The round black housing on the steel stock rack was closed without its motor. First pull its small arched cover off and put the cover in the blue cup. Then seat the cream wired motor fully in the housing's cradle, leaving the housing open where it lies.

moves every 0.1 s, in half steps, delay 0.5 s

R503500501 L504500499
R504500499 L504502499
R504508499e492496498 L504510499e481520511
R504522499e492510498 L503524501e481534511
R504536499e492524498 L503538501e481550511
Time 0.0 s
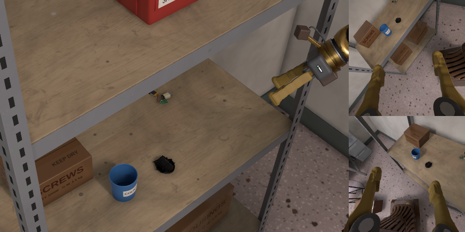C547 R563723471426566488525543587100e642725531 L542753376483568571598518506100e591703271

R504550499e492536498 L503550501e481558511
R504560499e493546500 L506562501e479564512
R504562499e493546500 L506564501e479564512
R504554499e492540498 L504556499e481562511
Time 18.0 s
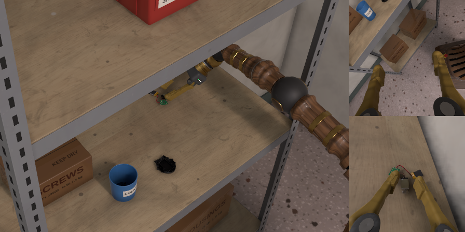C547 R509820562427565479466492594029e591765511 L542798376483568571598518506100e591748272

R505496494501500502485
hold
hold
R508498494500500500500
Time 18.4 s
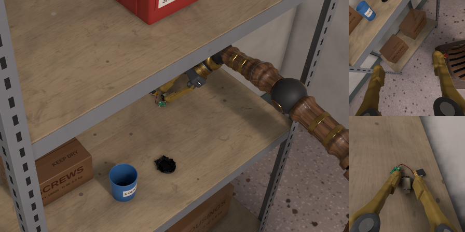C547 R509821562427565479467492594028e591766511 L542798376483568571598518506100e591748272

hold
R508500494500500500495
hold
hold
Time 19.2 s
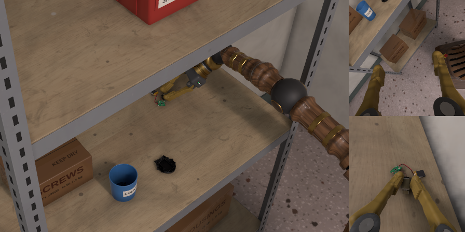C547 R509821562427565479466492594016e591766512 L542798376483568571598518506100e591748272

R502490443499542491500e466424422
R504492439497542492500e466436419
R504494439497544492500
R506494441497544492500
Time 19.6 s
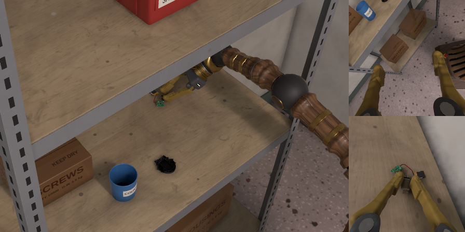C547 R508820559425565486476493597015e590755507 L542798376483568571598518506100e591748272

R506496441495544493500
R506496441495542493500
R504498439494542495500
R506498438495542496500e463492414
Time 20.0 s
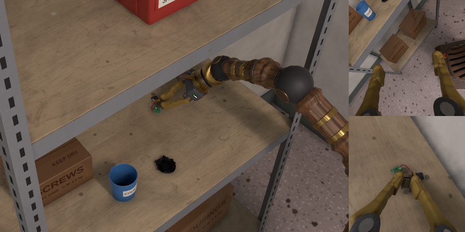C547 R508819549427568504501495600015e587739494 L542798376483568571598518506100e591748272

R508500437496544498500
R508500437499544498500
R508500437499544498500
R506500438499542498500
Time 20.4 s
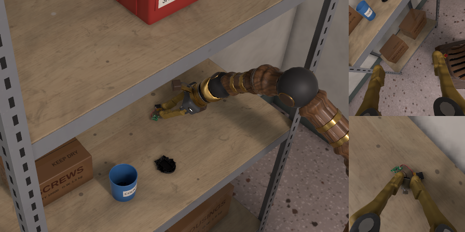C547 R508818539432571520526497597015e586731482 L542798376483568571598518506100e591748272

R506500438498542501500
R506500438498542501500
R506500438498542501500
R505500443500542500500
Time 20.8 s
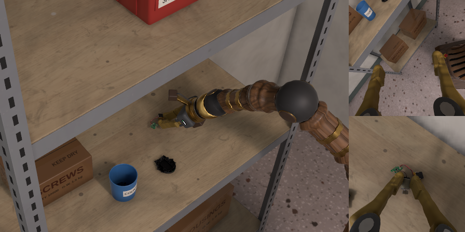C547 R508818529440572536550499587015e581728465 L542798376483568571598518506100e591748272

R505500458500530500500
hold
hold
hold
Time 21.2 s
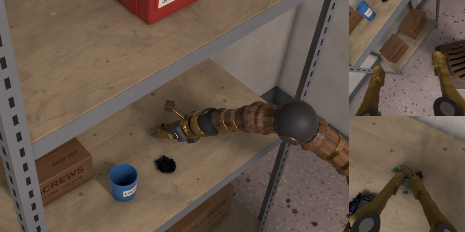C547 R508817519450572549570500571015e580727451 L542798376483568571598518506100e591748272

R503500498
hold
R503498491502504499500
R504492473506514498500
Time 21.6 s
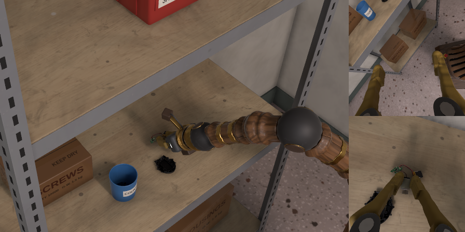C547 R508817514457572555579500562015e580727448 L542798376483568571598518506100e591748272

R504488456511524495500
R504488439515532494500
R505492433517534493500
R507496435516534492500e471544471
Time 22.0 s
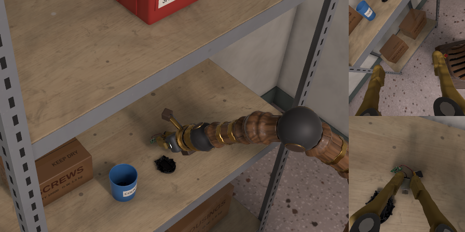C547 R508817514458572555579499561015e580727448 L542798376483568571598518506100e591748272

R506502445513528494500e470542489
R506510462e473536506
R504514478e475532512
Re479526515
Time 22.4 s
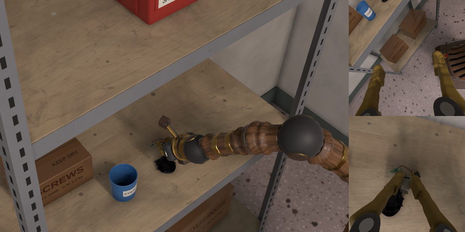C547 R509815505470568567588493547015e580728440 L542798376483568571598518506100e591748272

hold
hold
hold
R500496500502484499500
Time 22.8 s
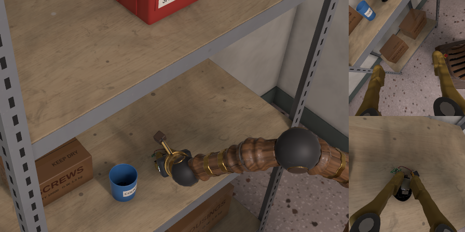C547 R509817498480565573593488536015e578731437 L542798376483568571598518506100e591748272

R499496498502470499500e497502509
R499496498500460500500e501496512
R499498498500462500500e501496516
R502500499500472500500
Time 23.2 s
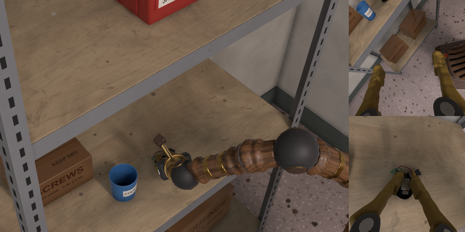C547 R509817497480565573593488535015e578731438 L542798376483568571598518506100e591748272

hold
hold
hold
hold
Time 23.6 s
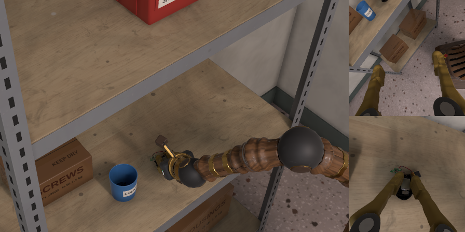C547 R508817497467565569584488552015e580728437 L542798376483568571598518506100e591748272

R504502499
R504506499
R504508499
R503508501
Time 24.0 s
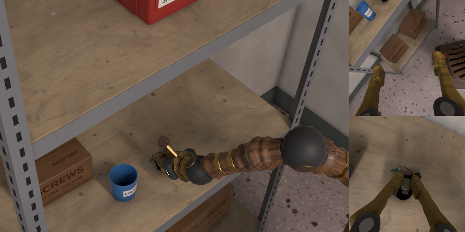C547 R508817497463565567581487557015e581728436 L542798376483568571598518506100e591748272

R503506501e481516525
R503504501e483514528
Re483514528
R504502499
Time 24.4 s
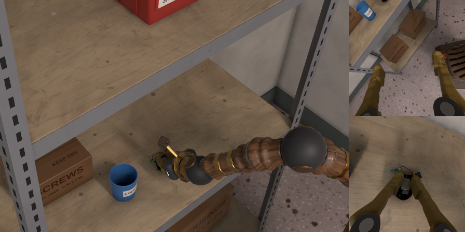C547 R509818497463565567581487557015e581728436 L542798376483568571598518506100e591748272

hold
hold
hold
hold
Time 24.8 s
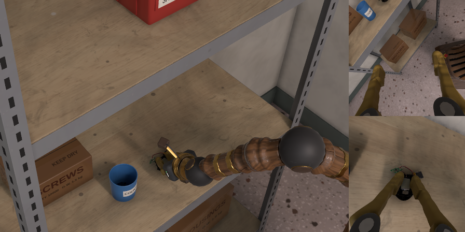C547 R508819497463565567581487557015e580729437 L542798376483568571598518506100e591748272

hold
R503500498498498501510
R503500498499498503508
hold
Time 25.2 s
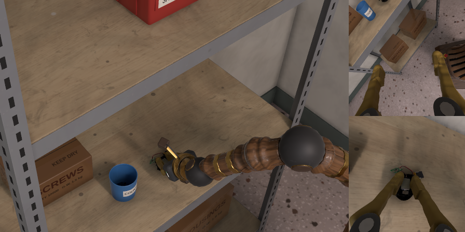C547 R509819497463565567581487557015e580729437 L542798376483568571598518506100e591748272

R504498499500500500500
R504498499498500501500
R504492499492500510500e492502527
R504488499486500519477e498496526
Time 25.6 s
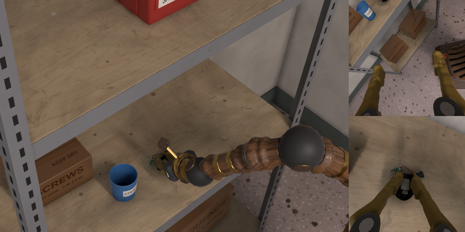C547 R509819497462565566581488558023e580729437 L542798376483568571598518506100e591748272

R507488500486500519500e499496527
R509494499e494502531
R508504497e488508532
R506510498e482514534
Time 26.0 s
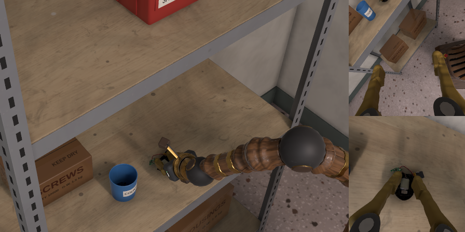C547 R509819497461565565581490558023e581728437 L542798376483568571598518506100e591748272

R504514499e478520527
R504512499e479522522
R506508501e480522516
Re482520517
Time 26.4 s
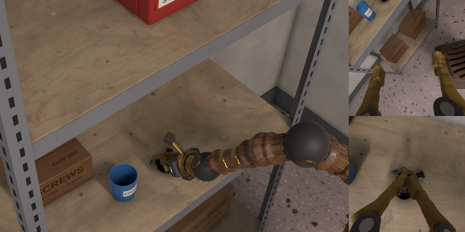C547 R509818497456566561581500558000e583725438 L542798376483568571598518506100e591748272

hold
hold
R506486498
R509464496499500498540
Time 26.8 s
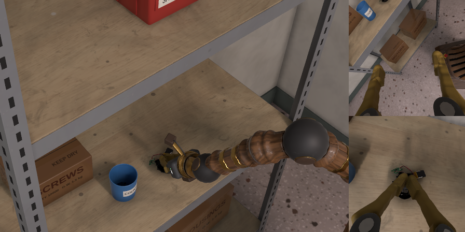C547 R509819497456565561581500558000e582726439 L542798376483568571598518506100e591748272

R522430493500500500540
R540410487500500500540
R550406485500500500540
R554416483500500500532
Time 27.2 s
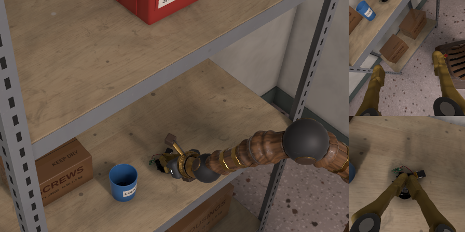C547 R509819497456566561581500558000e582726440 L542798376483568571598518506100e591748272

R538444489e532474515
R523472494e505494511
R509490499e485508510
hold
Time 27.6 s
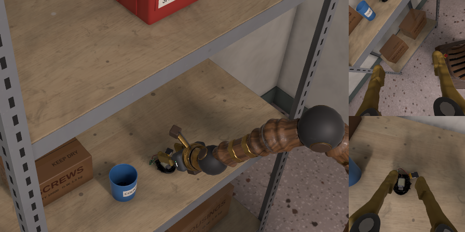C547 R514806495456566561581500558057e592715442 L542798376483568571598518506100e591748272

hold
hold
hold
hold
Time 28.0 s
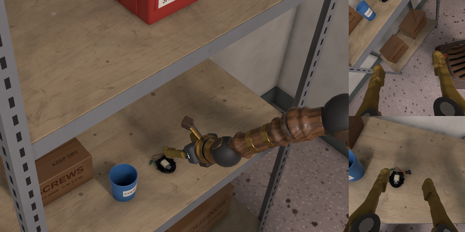C547 R518799494456566561581500558070e599710443 L542798376483568571598518506100e591748272

hold
hold
hold
hold
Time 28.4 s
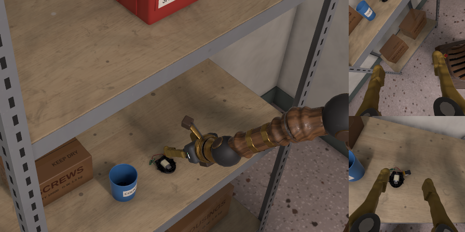C547 R518798494456566561581500558070e599710442 L542798376483568571598518506100e591748272

hold
hold
hold
hold
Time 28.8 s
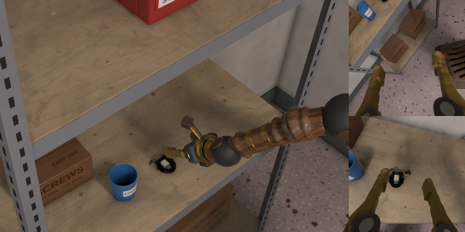C547 R518798494456566561581500558070e599710442 L542798376483568571598518506100e591748272

hold
hold
hold
hold
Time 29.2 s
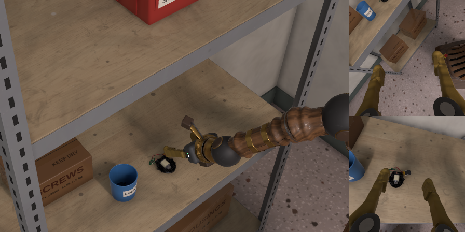C547 R518798494456566561582500558070e599710442 L542798376483568571598518506100e591748272

hold
hold
hold
hold
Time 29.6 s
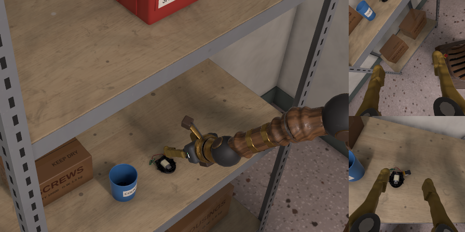C547 R518798494456566561582500558070e599710442 L542798376483568571598518506100e591748272

done
